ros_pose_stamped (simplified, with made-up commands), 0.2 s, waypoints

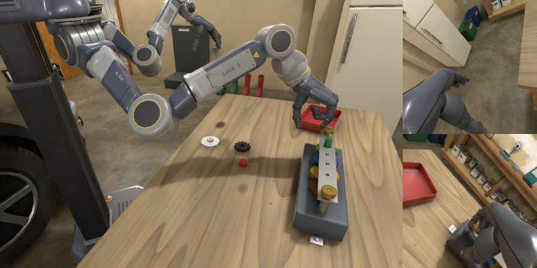R 594 -500 114, 1 -1 -100, 90 -43 2, 27, tips 15 17 124, 15 75 125, 7 44 74, -10 41 66, -22 39 60. L 542 135 186, 0 0 -100, -100 0 0, 96, tips 15 12 123, 21 -106 124, 4 -106 125, -13 -107 122, -28 -104 102. Base. Camera 174 -912 429, 25 81 -53, 95 -32 -5
right_pose: {position: {x: 0.5936, y: -0.4997, z: 0.1138}, orientation: {x: 0.847, y: 0.532, z: 0.003, w: 0.009}}
right_gripper: {position: 0.0274}
right_thumb: {thumb_x: 0.0152, thumb_y: 0.0169, thumb_z: 0.1241}
right_index: {index_x: 0.0153, index_y: 0.0749, index_z: 0.1251}
right_middle: {middle_x: 0.0066, middle_y: 0.0439, middle_z: 0.0741}
right_ring: {ring_x: -0.0100, ring_y: 0.0405, ring_z: 0.0658}
right_little: {little_x: -0.0215, little_y: 0.0390, little_z: 0.0595}
left_pose: {position: {x: 0.5421, y: 0.1352, z: 0.1860}, orientation: {x: 0.707, y: -0.707, z: -0.001, w: 0.001}}
left_gripper: {position: 0.0960}
left_thumb: {thumb_x: 0.0151, thumb_y: 0.0120, thumb_z: 0.1231}
left_index: {index_x: 0.0211, index_y: -0.1057, index_z: 0.1242}
left_middle: {middle_x: 0.0040, middle_y: -0.1062, middle_z: 0.1253}
left_ring: {ring_x: -0.0125, ring_y: -0.1069, ring_z: 0.1215}
left_little: {little_x: -0.0281, little_y: -0.1044, little_z: 0.1022}
base: {forward: 0.0000, left: 0.0000, turn_left: 0.000}

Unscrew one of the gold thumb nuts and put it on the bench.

right_pose: {position: {x: 0.5800, y: -0.5131, z: 0.1139}, orientation: {x: 0.851, y: 0.524, z: 0.003, w: 0.008}}
right_thumb: {thumb_x: 0.0144, thumb_y: 0.0178, thumb_z: 0.1241}
right_index: {index_x: 0.0153, index_y: 0.0759, index_z: 0.1251}
right_middle: {middle_x: 0.0066, middle_y: 0.0435, middle_z: 0.0734}
right_little: {little_x: -0.0213, little_y: 0.0389, little_z: 0.0596}
left_pose: {position: {x: 0.5413, y: 0.1333, z: 0.1866}, orientation: {x: 0.707, y: -0.707, z: -0.001, w: 0.000}}
base: {forward: -0.0001, left: 0.0002, turn_left: 0.000}
